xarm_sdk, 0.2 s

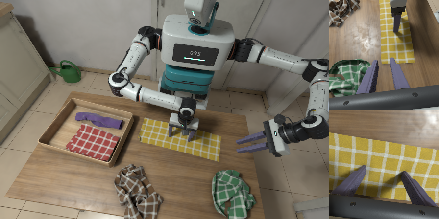R 409 -7 14, 0 0 -100, -10 -99 0, 92. L 491 237 160, -2 -57 -82, -100 3 0, 30. Base. Camera 829 -77 800, -59 -3 -80, -14 99 6
right.set_servo_cartesian([408.5, -6.8, 14.0, -180.0, 0.0, -5.8])
right.set_gripper_position(611)
left.set_servo_cartesian([490.5, 237.4, 159.9, -179.9, -34.9, -92.0])
left.set_gripper_position(199)
base.move(0.0, 0.0, 0.0)

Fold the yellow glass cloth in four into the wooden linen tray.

right.set_servo_cartesian([408.4, -7.0, 10.9, -180.0, 0.0, -5.6])
right.set_gripper_position(602)
left.set_servo_cartesian([490.9, 237.5, 159.8, -179.9, -34.9, -92.0])
base.move(-0.2, 0.0, 0.0)
